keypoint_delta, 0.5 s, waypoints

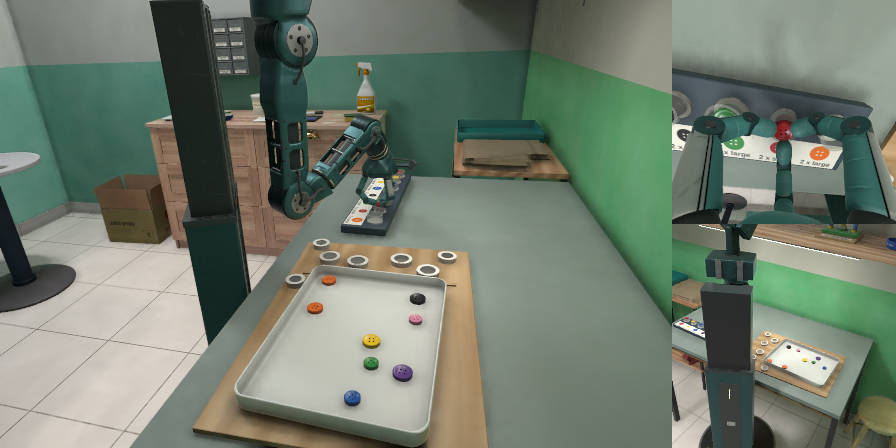R 108 461 1158, 0 100 0, -60 0 -80, 19, tips 0 -18 136, 15 9 137, -15 9 136. Base. Camera 509, -2 41 91, 100 4 0

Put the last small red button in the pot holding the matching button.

R500500500503500504497500496t500498500i501501500m499501500 B500500500
